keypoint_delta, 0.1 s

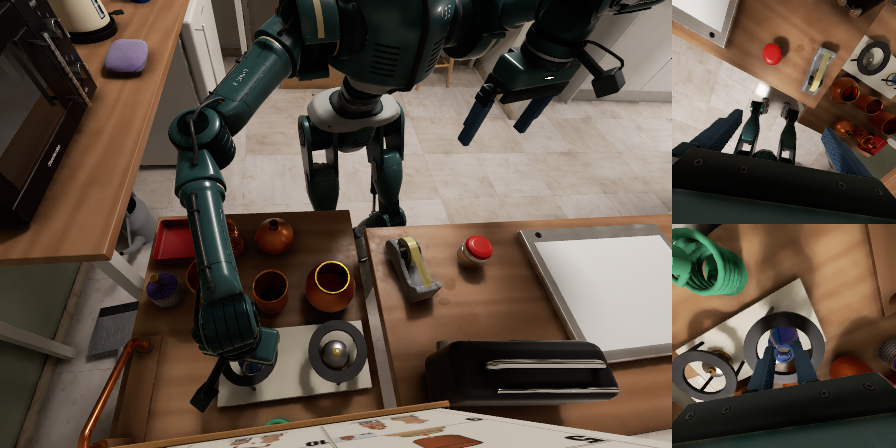R -95 617 115, -1 100 1, -99 -1 14, 25. L 297 311 413, 0 100 0, -93 0 -38, 110. Base. Camera 732, 9 83 55, 99 -10 0

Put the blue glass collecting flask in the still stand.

R500514501492499501508499498 L500500500 B500500500
